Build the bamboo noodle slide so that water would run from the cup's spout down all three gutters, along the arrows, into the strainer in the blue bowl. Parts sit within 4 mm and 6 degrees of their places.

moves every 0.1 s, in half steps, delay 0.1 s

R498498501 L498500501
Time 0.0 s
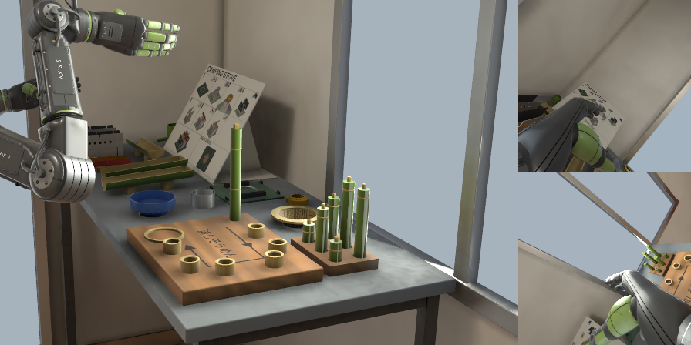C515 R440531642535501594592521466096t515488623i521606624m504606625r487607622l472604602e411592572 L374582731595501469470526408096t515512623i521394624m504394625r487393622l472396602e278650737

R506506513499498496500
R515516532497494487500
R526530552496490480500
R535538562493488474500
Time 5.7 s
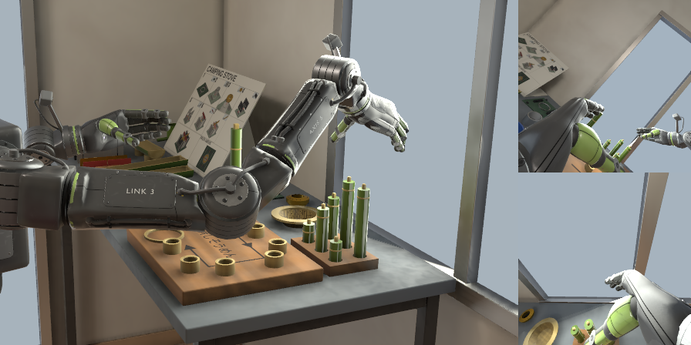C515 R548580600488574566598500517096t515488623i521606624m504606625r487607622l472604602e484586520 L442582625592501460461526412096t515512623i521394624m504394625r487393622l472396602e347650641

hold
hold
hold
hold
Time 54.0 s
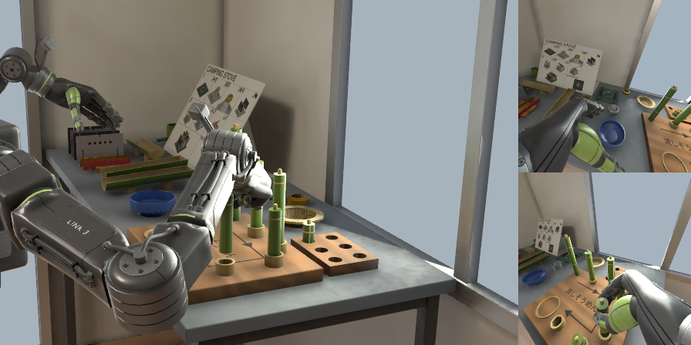C515 R483603572462575554577494564018t515528625i521561626m504561626r490540566l479539559e462596463 L408590673558571459443500418096t515512623i521394624m504394625r487393622l472396602e304602671

hold
R499502498
hold
hold
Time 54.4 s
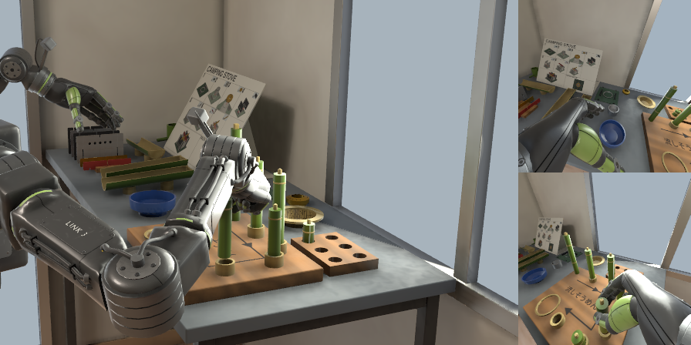C515 R483605572462575553577494564018t515528625i521561626m504561626r490540566l479539559e461597462 L408590673558571459443500418096t515512623i521394624m504394625r487393622l472396602e304602671

R500500500
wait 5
R500500503
hold
R500498500
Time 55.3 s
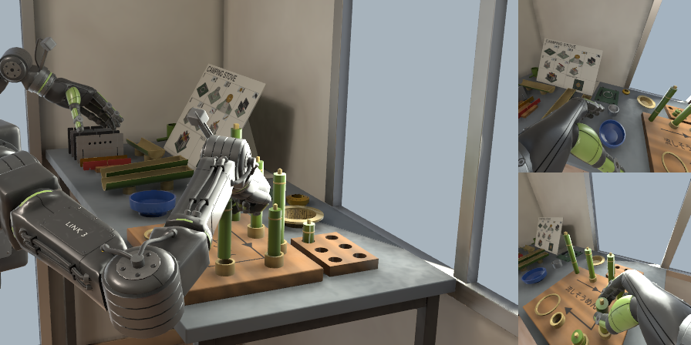C515 R483605572462575553577494564018t515528625i521561626m504561626r490540566l479539559e461597462 L408590673558571459443500418096t515512623i521394624m504394625r487393622l472396602e304602671

hold
hold
R500500503500500497500
R502502506
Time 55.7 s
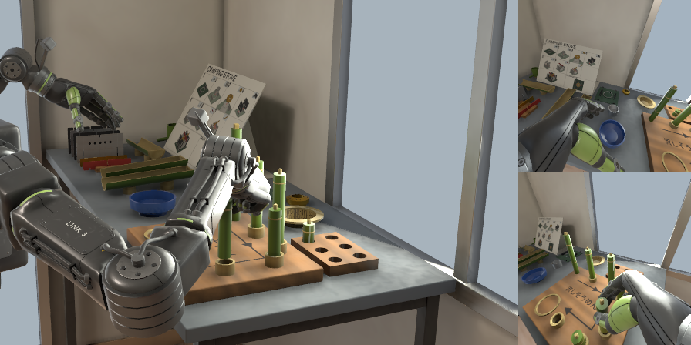C515 R483605572462575553577494564018t515528625i521561626m504561626r490540566l479539559e461597462 L408590673558571459443500418096t515512623i521394624m504394625r487393622l472396602e304602671

R501506504500500497500
R500512503
R498516501
R500516500
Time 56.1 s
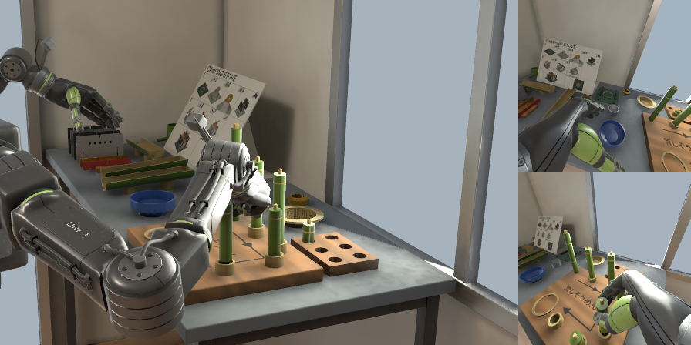C515 R483607573463576553577493564018t515528625i521561626m504561626r490540566l479539559e461598462 L408590673558571459443500418096t515512623i521394624m504394625r487393622l472396602e304602671

R500510500
R500502500t499505499i501503500m500501500
Rt499507498i502504500m500501499
Rt499509497i502504500m500501499
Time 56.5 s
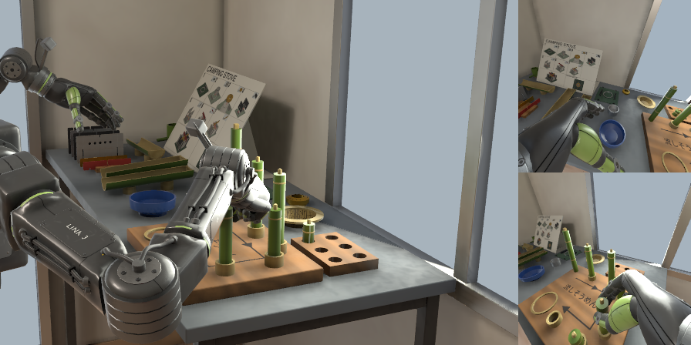C515 R483609573463576553577493564019t515528625i521563626m504562626r490540566l479539559e460599462 L408590673558571459443500418096t515512623i521394624m504394625r487393622l472396602e304602671

Rt499509496i501501499
R500506500i499497499m501495498
R500512500t499505498i498492498m501492497
R500516500
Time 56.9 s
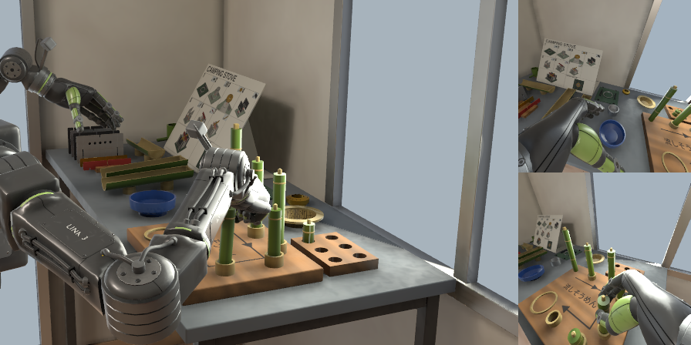C515 R483610573463576553577493564018t515532623i522565626m504565626r490540566l479539559e460599462 L408590673558571459443500418096t515512623i521394624m504394625r487393622l472396602e304602671

R500514500
R500508500t499500502
Rt500503502
Rt500503502
